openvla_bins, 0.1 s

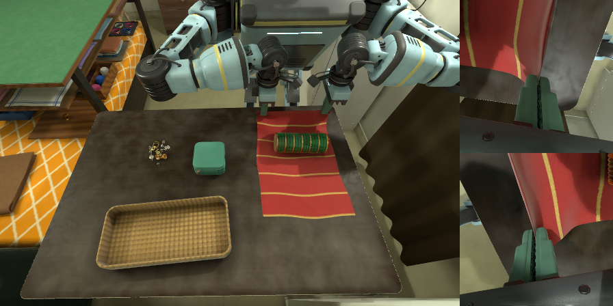R 115 -145 749, 3 55 83, -4 83 -55, 2. L 323 -149 743, 3 54 84, 4 -84 54, 2. Base. Camera 604, -2 -55 -84

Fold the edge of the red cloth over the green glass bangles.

127 128 119 128 128 128 2 127 128 119 128 128 128 1 128 128 128
